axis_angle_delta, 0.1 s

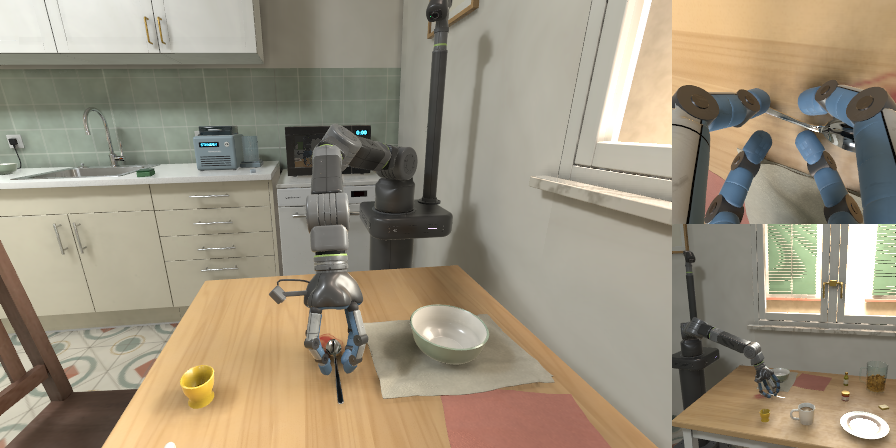R 699 -287 21, 42 0 -91, -64 71 -30, 33, tips 0 -25 147, 25 0 146, 0 24 146, -25 0 147. Camera 1134 -324 401, -95 9 -30, 10 99 -2

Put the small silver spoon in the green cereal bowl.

position: -0.3 0.1 -0.2; gripper: 3.7; thumb: 0.0 0.0 0.0; index: 0.3 0.0 0.2; middle: 0.1 0.4 0.1; ring: 0.0 0.0 0.0
